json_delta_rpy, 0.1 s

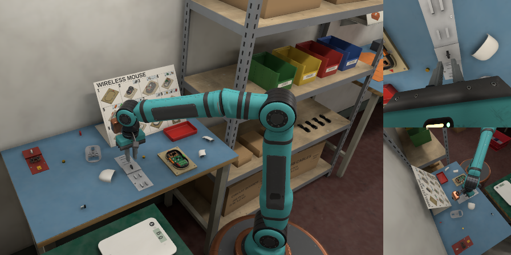R 669 164 861, 0 -1 -100, 44 90 -1, 20. Camera -23 1036 1829, 36 -73 -58, -87 -49 8

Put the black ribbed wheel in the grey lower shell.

{"arm": {"position": {"x": 0.0, "y": -0.3, "z": -1.4}}}
